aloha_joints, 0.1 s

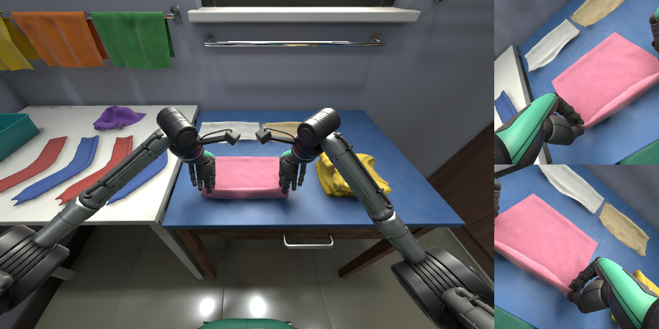R joints 46 22 -31 109 33 -110 40, 492 -108 793, -38 6 -92, 92 1 -38, 0, tips 18 36 124, 22 50 126, 8 49 125, -12 47 122, -28 49 109. L joints 56 33 -44 110 45 -103 50, 491 106 794, -38 -4 -92, -93 2 38, 0, tips 14 -40 125, 21 -53 126, 5 -53 126, -13 -48 122, -28 -49 109. Torso joints 164. Base. Head 0 33. Camera 188 0 1205, 69 0 -72, 0 -100 0
[0.970, 0.572, -0.772, 1.914, 0.787, -1.789, 0.877, 0.00, 0.014, -0.040, 0.125, 0.021, -0.053, 0.126, 0.005, -0.053, 0.126, -0.013, -0.048, 0.122, -0.028, -0.049, 0.109, 0.801, 0.389, -0.539, 1.908, 0.572, -1.914, 0.702, 0.00, 0.018, 0.036, 0.124, 0.022, 0.050, 0.126, 0.008, 0.049, 0.125, -0.012, 0.047, 0.122, -0.028, 0.049, 0.109, 0.164, 0.000, 0.000, 0.000, -0.001, 0.577]

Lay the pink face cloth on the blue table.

[1.038, 0.531, -0.795, 1.776, 0.883, -1.832, 0.847, 0.00, 0.020, -0.078, 0.104, 0.019, -0.029, 0.115, 0.005, -0.041, 0.120, -0.013, -0.047, 0.122, -0.028, -0.050, 0.109, 0.897, 0.382, -0.584, 1.768, 0.679, -1.954, 0.713, 0.00, 0.020, 0.074, 0.104, 0.018, 0.027, 0.114, 0.005, 0.038, 0.119, -0.012, 0.047, 0.122, -0.028, 0.049, 0.109, 0.164, 0.000, 0.000, 0.000, -0.002, 0.577]
